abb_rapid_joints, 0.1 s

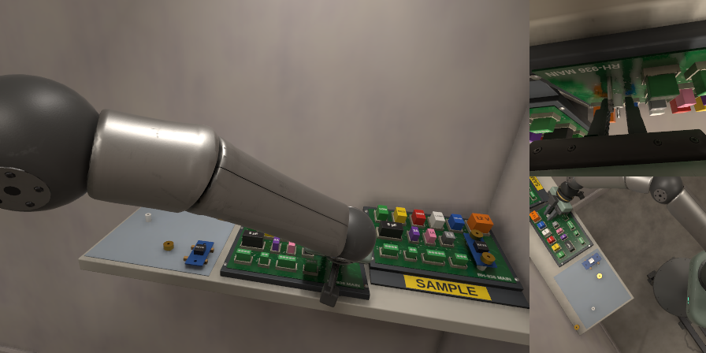R joints 38 65 27 61 35 41 88, 787 -179 33, 60 48 -64, -61 79 1, 20. Torso joints 509. Base. Camera 323 -486 401, 61 70 -37, 77 -63 6
MoveAbsJ [37.9,64.8,26.8,61.2,34.6,40.6,88.5], vmax, fine, tool0;
g_MoveTo 20.2;
Set_torso [509.1];
Set_base [0.0,0.0,0.0];

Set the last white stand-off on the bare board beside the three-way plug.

MoveAbsJ [38.0,62.6,27.0,61.9,33.8,41.4,90.1], vmax, fine, tool0;
